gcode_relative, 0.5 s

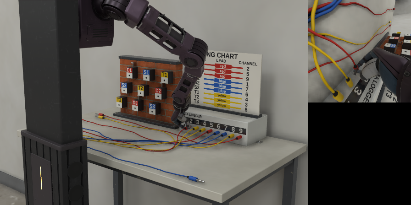R 492 -86 40, 66 -17 -73, -10 95 -31, 2, tips 15 28 104, 14 49 106, 6 37 52, -9 36 47, -18 35 42. Base. Camera -912 -1335 561, 68 70 -22, 72 -70 0

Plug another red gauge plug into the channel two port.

G91 G1 X-6.5 Y1.0 Z0.0 A0.0 B0.0 C0.0 S11.6
M100 (thumb) -0.9 -20.2 5.3
M100 (index) -3.0 20.8 4.8
M100 (middle) 0.0 -1.5 5.1
M100 (ring) 0.4 -1.5 3.2
M100 (little) 0.2 -2.0 3.1
M100 (base) 0.3 0.0 0.0
